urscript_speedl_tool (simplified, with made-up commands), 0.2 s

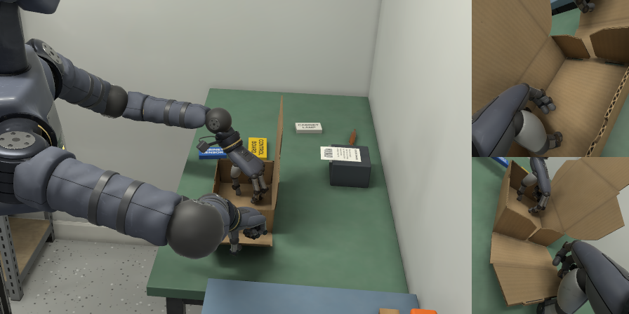R 42 934 1188, 18 98 9, 54 -18 82, 27, tips 17 18 106, 16 75 108, 6 44 74, -10 40 66, -21 39 59. L 47 968 1446, 0 100 1, -84 0 54, 39, tips 14 -20 124, 23 -72 125, 6 -74 125, -10 -41 64, -21 -39 59. Base. Camera 1785, 1 50 86, 100 -2 0

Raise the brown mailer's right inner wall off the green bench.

right: speedl(in_tool([0.032, 0.092, -0.106, 0.00, 0.00, 0.00]), a=5)
right: rq_move(186)
right: set_thumb([0.000, 0.000, 0.000])
right: set_index([0.000, 0.000, 0.000])
right: set_middle([0.000, 0.000, 0.000])
right: set_ring([0.000, 0.000, 0.000])
right: set_little([0.000, 0.000, 0.000])
left: speedl(in_tool([0.000, 0.000, 0.000, 0.00, 0.00, 0.00]), a=5)
left: rq_move(150)
left: set_thumb([0.000, 0.000, 0.000])
left: set_index([0.000, 0.000, 0.000])
left: set_middle([0.000, 0.000, 0.000])
left: set_ring([0.000, 0.000, 0.000])
left: set_little([0.000, 0.000, 0.000])
set_base([0.000, 0.000, 0.00])
